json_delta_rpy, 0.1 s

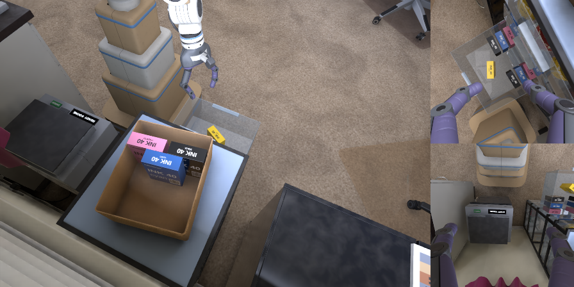R 281 13 667, 0 0 -100, 0 100 0, 126, tips 0 -74 146, 0 74 147. L 290 493 449, 12 23 -97, 89 -46 0, 58, tips 0 38 146, 0 -37 146. Camera 736 716 1028, -44 -16 -88, -42 91 4

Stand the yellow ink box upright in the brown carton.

{"right": {"position": {"x": -0.5, "y": 0.3, "z": -4.9}}, "left": {"position": {"x": -0.2, "y": 0.2, "z": -4.9}, "grip": 0.47}}
